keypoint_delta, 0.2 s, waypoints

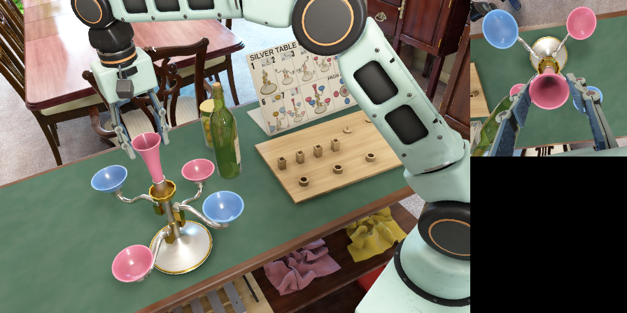R -229 448 597, 0 100 0, -85 0 -53, 60. Base. Camera 819, -7 65 76, 99 10 0

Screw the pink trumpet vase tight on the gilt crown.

R499503499507500467495500534 B500500500
